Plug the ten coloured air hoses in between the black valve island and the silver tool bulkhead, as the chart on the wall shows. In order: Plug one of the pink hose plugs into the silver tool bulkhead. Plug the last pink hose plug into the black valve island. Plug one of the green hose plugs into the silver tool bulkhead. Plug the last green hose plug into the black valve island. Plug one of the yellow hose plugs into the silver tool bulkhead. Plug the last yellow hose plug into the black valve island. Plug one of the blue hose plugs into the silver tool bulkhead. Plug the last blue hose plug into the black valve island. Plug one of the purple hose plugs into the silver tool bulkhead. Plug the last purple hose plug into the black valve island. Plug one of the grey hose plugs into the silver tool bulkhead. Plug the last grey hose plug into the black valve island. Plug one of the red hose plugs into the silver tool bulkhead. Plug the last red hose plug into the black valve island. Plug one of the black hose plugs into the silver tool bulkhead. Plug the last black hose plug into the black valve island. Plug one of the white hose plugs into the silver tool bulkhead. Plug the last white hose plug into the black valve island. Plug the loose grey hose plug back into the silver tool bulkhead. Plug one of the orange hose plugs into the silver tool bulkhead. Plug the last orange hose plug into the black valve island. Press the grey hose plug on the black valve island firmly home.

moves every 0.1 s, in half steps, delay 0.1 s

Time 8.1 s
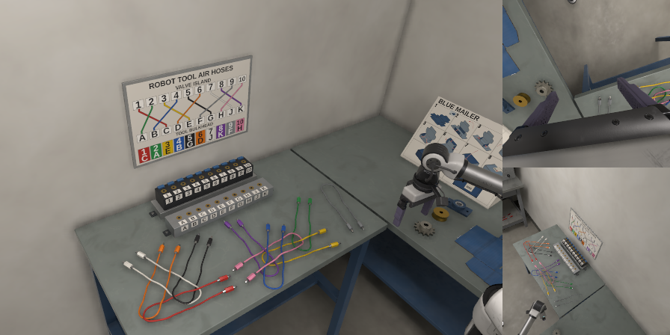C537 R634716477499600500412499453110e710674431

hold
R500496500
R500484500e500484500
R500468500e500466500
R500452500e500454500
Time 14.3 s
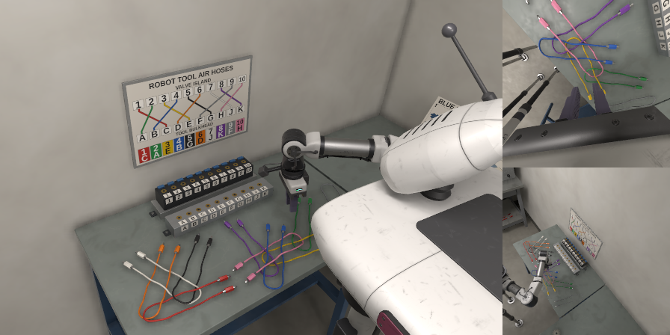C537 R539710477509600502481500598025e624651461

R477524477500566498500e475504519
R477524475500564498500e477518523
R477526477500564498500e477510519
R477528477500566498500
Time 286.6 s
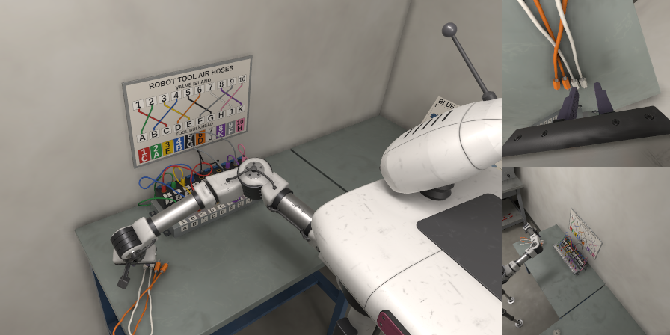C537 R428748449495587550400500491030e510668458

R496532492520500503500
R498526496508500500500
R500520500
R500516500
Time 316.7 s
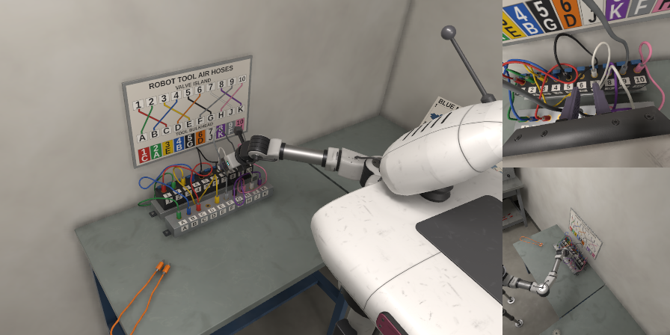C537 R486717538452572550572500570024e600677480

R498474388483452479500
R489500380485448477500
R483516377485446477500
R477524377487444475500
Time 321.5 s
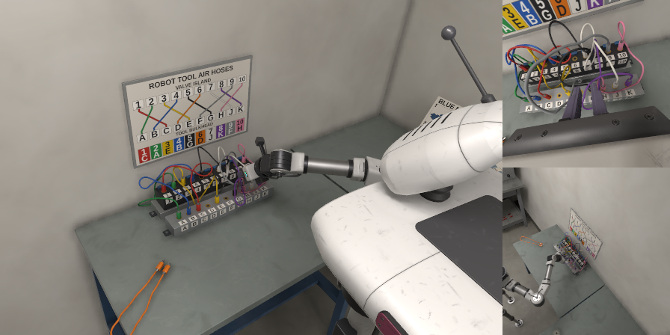C537 R502716525453567558579502562018e618676472

R490494493481504485500
R481492489469504476500
R477492485458504470500
R469496480458504470500
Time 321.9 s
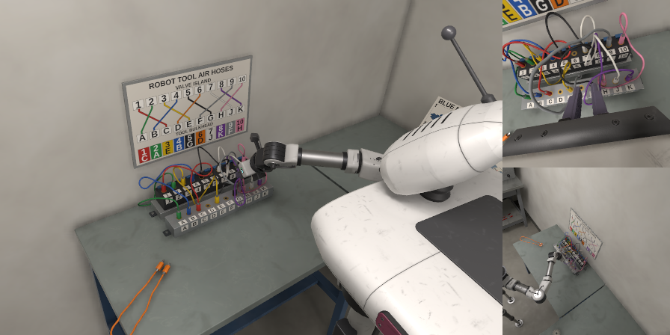C537 R500716524462578550580501560018e611670475

R467504478464502474500
R471510482473500482500
R479510485483500489500
R490506493492500494500
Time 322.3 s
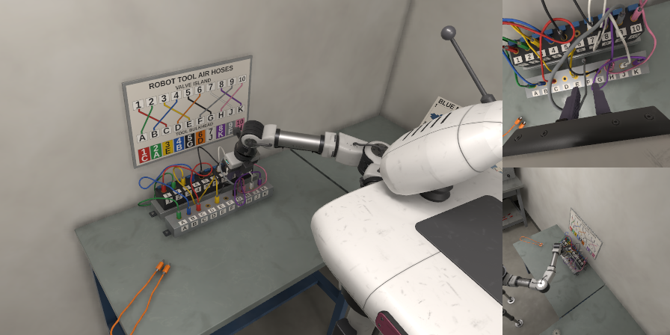C537 R493716520478593528581502558024e594664480

hold
R500500500
hold
R500502500
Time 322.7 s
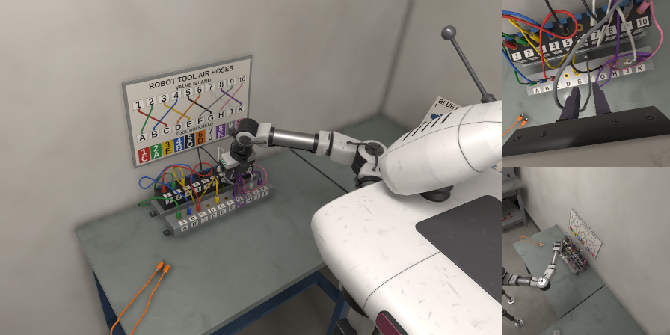C537 R492717519481595524581502558024e591664481

R498512502
R496524506
R492534508
R493536510
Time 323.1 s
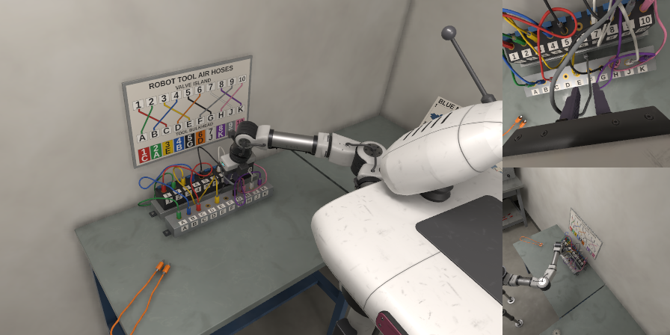C537 R492720520480595524581502558024e591665481

R494534508
R496528508
R498518504
hold
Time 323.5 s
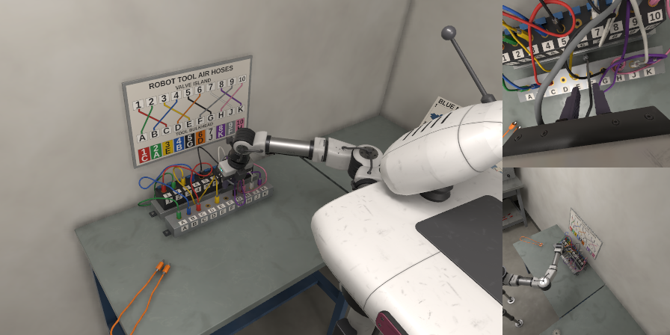C537 R490727521481595524581502558024e589669482

R500500500
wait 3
R500500500500500500496
hold
R500500500500500500496
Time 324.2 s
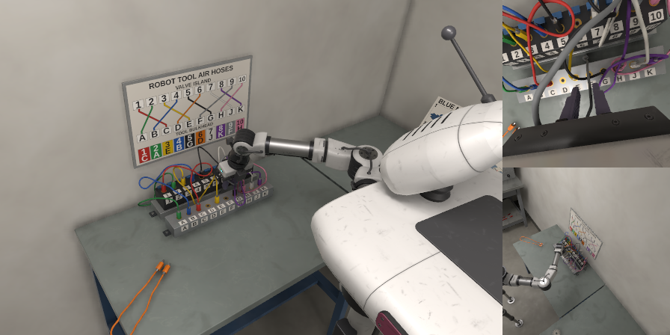C537 R490727521480595525581502558024e589669482

hold
R500500500500500500496
hold
R500500500500500500496
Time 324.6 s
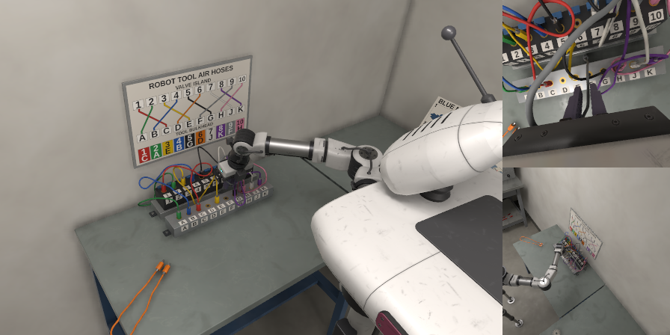C537 R490727521480595525581502558016e589669482

hold
R500500500500500500497
hold
R500500500500500500497
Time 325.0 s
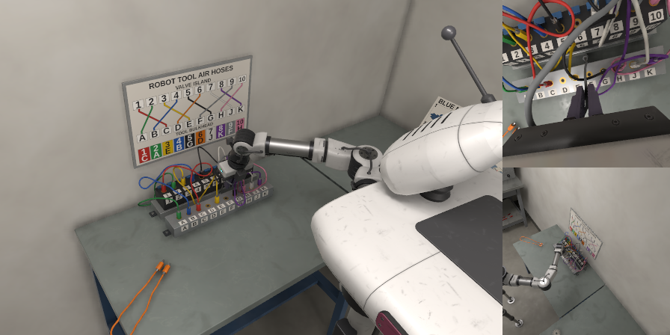C537 R490727521480595525581502558008e589669482

hold
hold
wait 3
R500492498
R500482498
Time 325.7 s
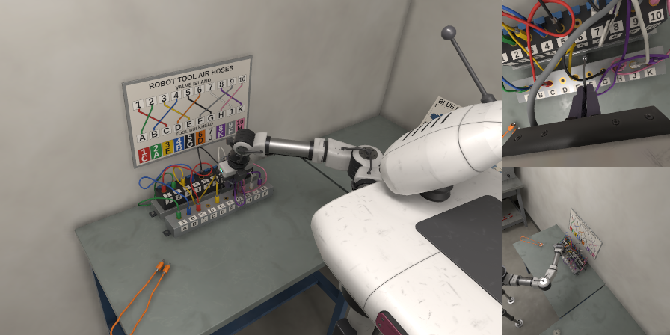C537 R490727521480595525581502558005e589669482

R502470496498500498500
R504462496
R504458494498500498500
R506456492498500498500
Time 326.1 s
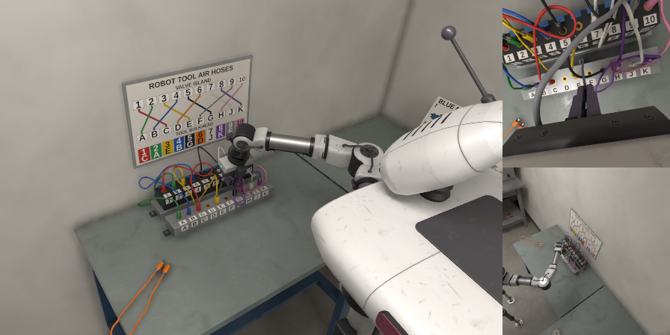C537 R491722521481595524581502558005e589666482

R508456492496500496500
R508456492496500496500
R505458490496500496500
R505460490496502498500
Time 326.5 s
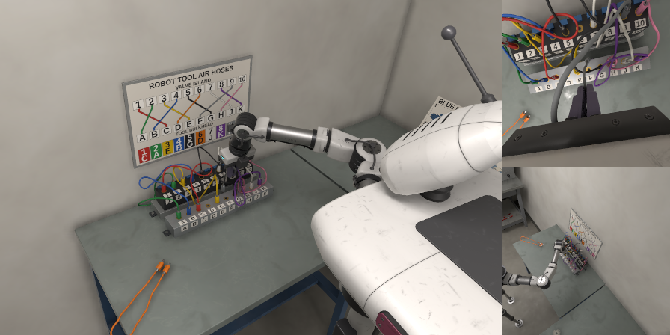C537 R492712519483596522581501558005e589662481

R506468492496500498500
R506478494
R502488498
hold
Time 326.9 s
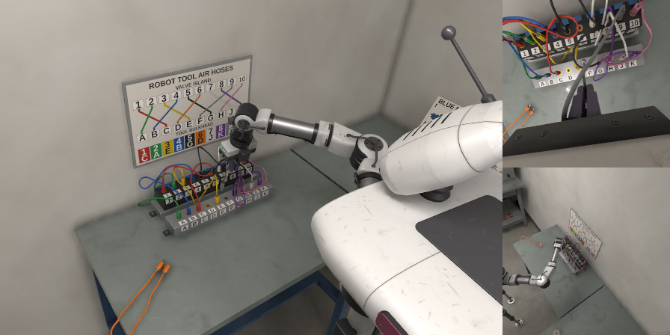C537 R493706517485597519581502558005e589658480

hold
hold
hold
hold
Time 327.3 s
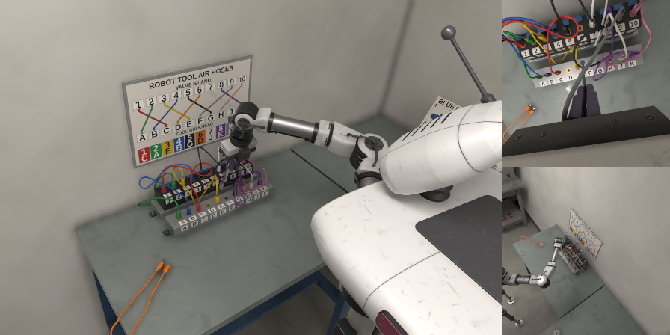C537 R493705517485597519581502558005e589658480

hold
hold
hold
hold
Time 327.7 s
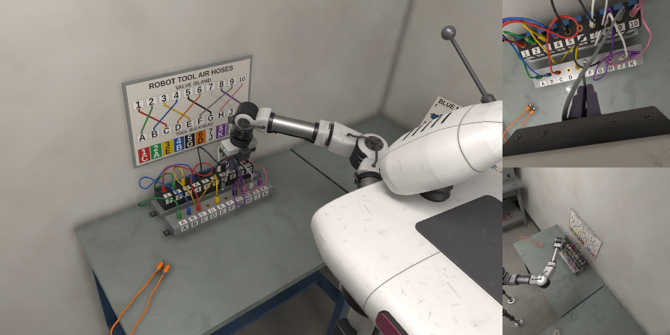C537 R493705517485597519581502558005e589658480

hold
hold
hold
hold
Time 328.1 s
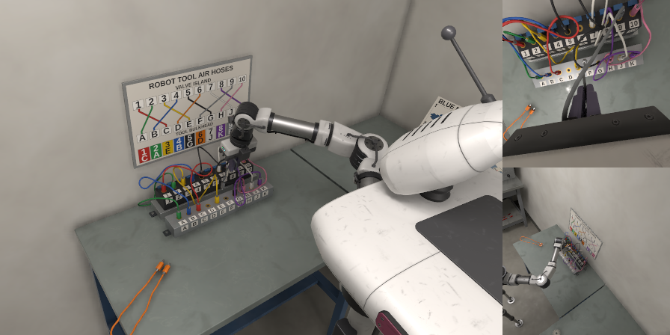C537 R493705517485597519581502558005e589658480

hold
hold
R500498498
R500486498
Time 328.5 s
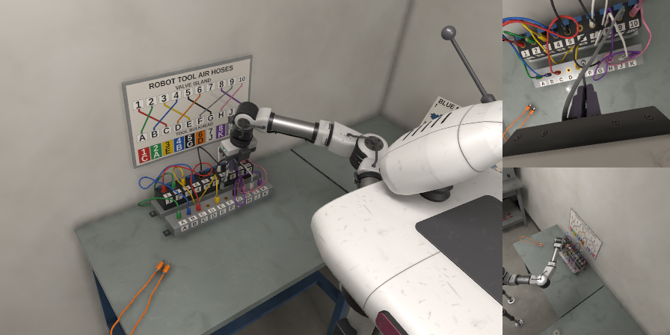C537 R493705517485597519581502558005e589658480

R502472498500502498500
R504456496498504498500
R508448494496506498500
R517450489494512496500
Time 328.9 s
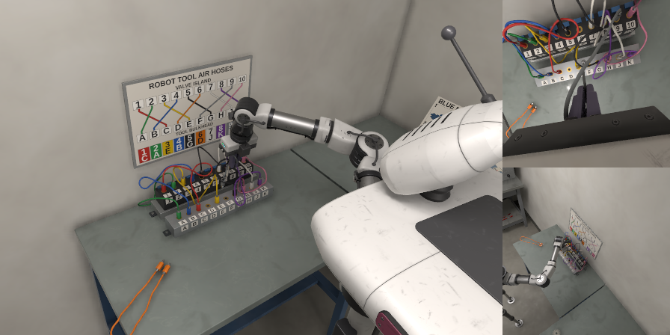C537 R494700517486597519582501557005e588655479

R527456482494522496500
R541472476494534496500
R552488469492544496500e531494490
R554502469492550498500e536512496
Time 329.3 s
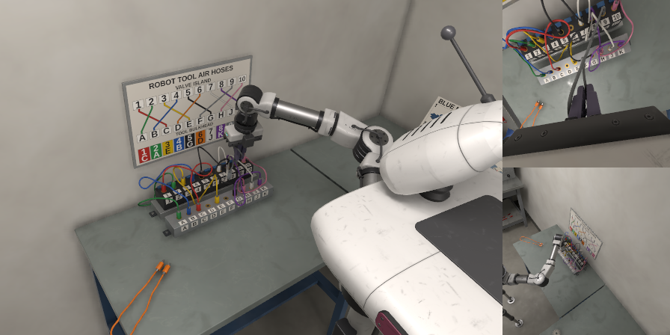C537 R499692514491598516590501543005e590650477

R554514471494554498500e538510494
R553526477494558498500e539504490
R551540481494560500500
R547548485494562500500
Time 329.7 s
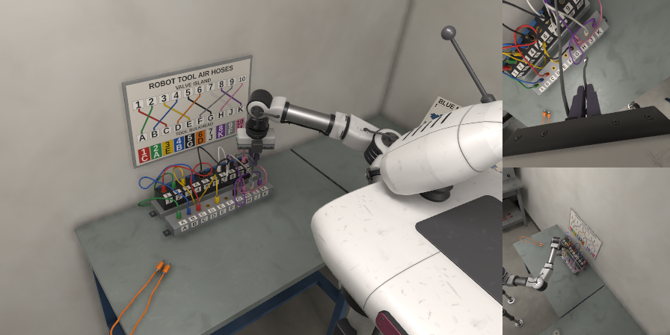C537 R511694508498599513600501506005e598651475

R543552488494560500500
R535556490496558500500
R528562494498554502500
R518564499500550502500
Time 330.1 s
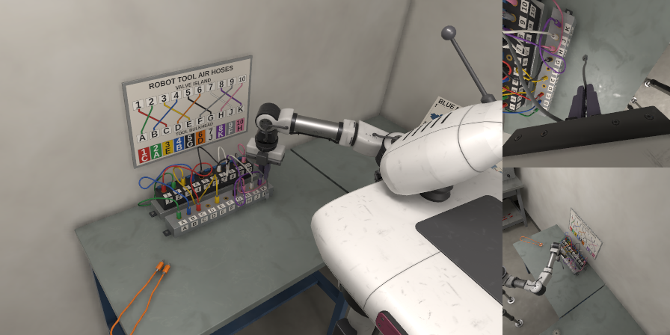C537 R520705506503600509593501463005e605653473

R512566501500548500500
R506564500500542498500
R502560498502534498500
R496554496504524498500
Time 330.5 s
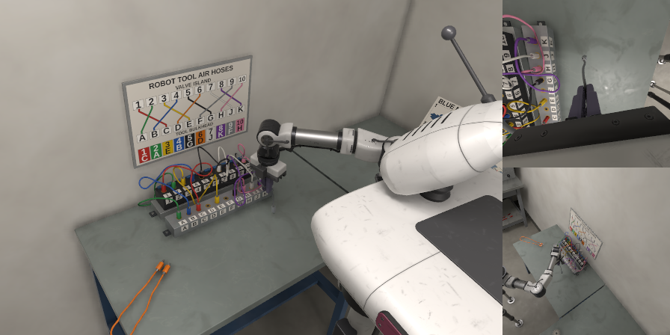C537 R523719506506600508574501433005e606656474

R490548497504516498500
R486546495504510496500
R486542493504508496500
R486540493504506496500
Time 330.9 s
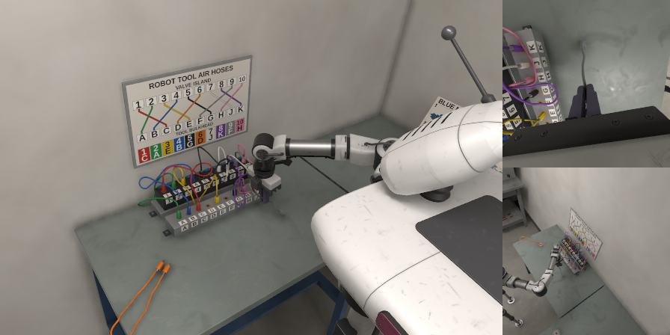C537 R521730505509599509565501424005e603659476

R486538495504506496500
R488530497504504496500
R492522496502504498500
hold
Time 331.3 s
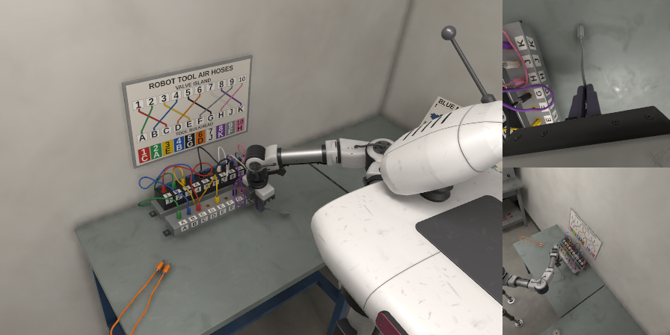C537 R518738503513599511561501421005e598661478

R500504500
R500500500
hold
hold
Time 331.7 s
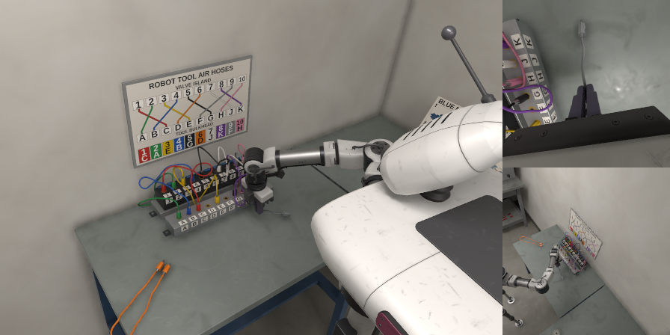C537 R518739503513598512560501420005e597661479

hold
hold
hold
hold
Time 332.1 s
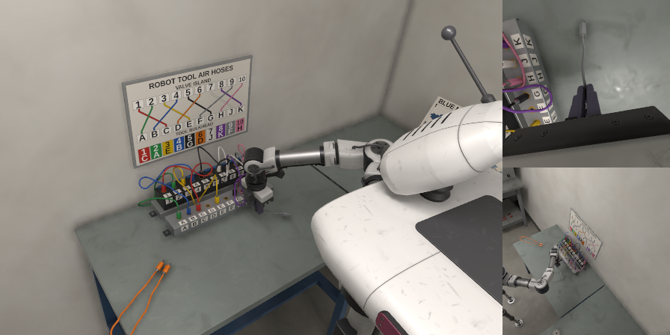C537 R518739503513598512561501420005e597661479

hold
hold
hold
hold
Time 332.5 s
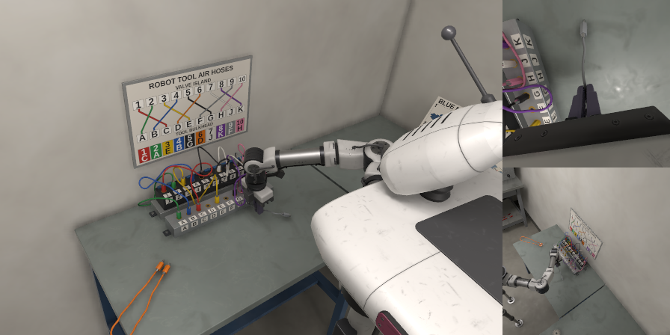C537 R518739503513598512561501420005e597661479

hold
hold
hold
hold
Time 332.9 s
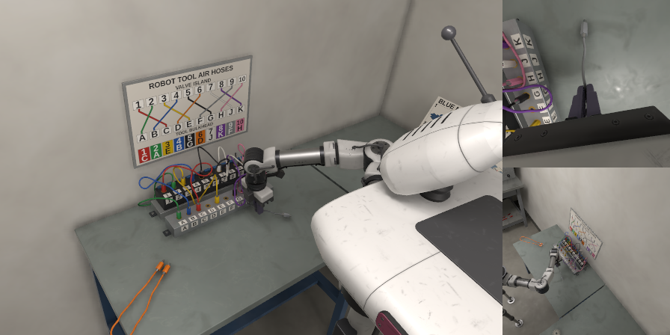C537 R518739503513598512561501420005e597661479

hold
R500500500500500500520
hold
hold
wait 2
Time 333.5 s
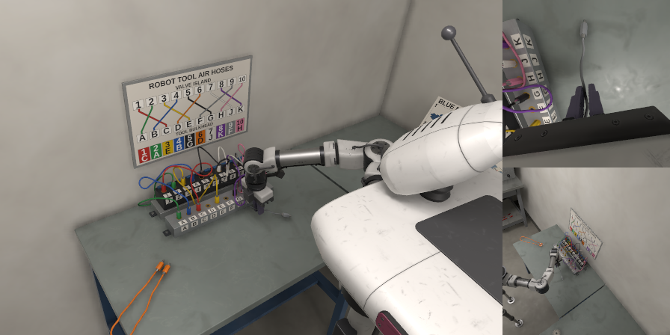C537 R518739503513598512561502420018e597661479

hold
hold
hold
hold
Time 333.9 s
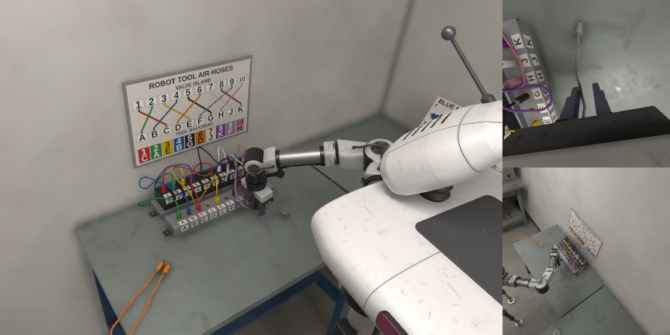C537 R518739503513598512561501420025e597661479

R500482500
R502462500
R504436498500496500500
R508420496498494502500
